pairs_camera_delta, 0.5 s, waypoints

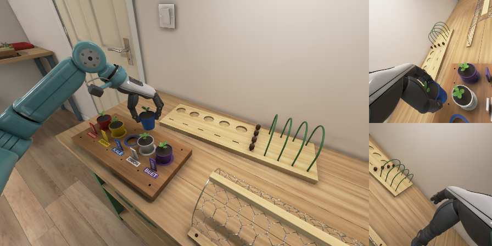R 446 81 191, 0 79 61, 46 -54 71, 96, tips 15 -12 123, 21 106 124, 4 106 125. L -120 -21 510, 1 79 61, -92 24 -29, 42, tips 15 -17 124, 23 -74 125, 6 -75 125. Base. Head 27 37. Camera 419, 0 -79 -61

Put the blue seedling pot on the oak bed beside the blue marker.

R: position x=+0 y=+0 z=+0 rotation rx=+0.0 ry=+0.1 rz=+0.0 | L: position x=-62 y=+33 z=+10 rotation rx=-0.3 ry=+0.6 rz=+0.9 grip=-15 thumb thumb_x=+0 thumb_y=-11 thumb_z=-2 index index_x=-1 index_y=+5 index_z=-1 middle middle_x=+0 middle_y=+6 middle_z=-1 | head pan=-0.1 tilt=+0.1
